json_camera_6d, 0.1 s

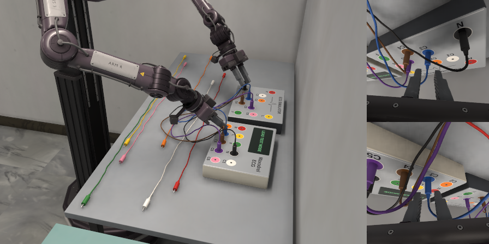R 126 4 1206, 69 49 53, -31 -46 83, 22. L 245 -162 1428, 47 88 -3, 75 -38 55, 22. Base. Camera 751, 0 -84 -54
{"right": {"position": [0.126, 0.004, 1.206], "rotation": [-0.656, 0.735, 0.169, -0.306, -0.464, 0.831], "gripper": 0.022}, "left": {"position": [0.245, -0.162, 1.428], "rotation": [-0.475, 0.279, 0.834, 0.745, -0.376, 0.551], "gripper": 0.022}, "base": [0.000, 0.000, 0.000]}

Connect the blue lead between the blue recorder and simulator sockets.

{"right": {"position": [0.113, -0.017, 1.192], "rotation": [-0.613, 0.789, 0.038, -0.336, -0.304, 0.892], "gripper": 0.022}, "left": {"position": [0.230, -0.212, 1.441], "rotation": [-0.453, 0.148, 0.879, 0.791, -0.388, 0.473], "gripper": 0.022}, "base": [0.000, 0.000, 0.000]}
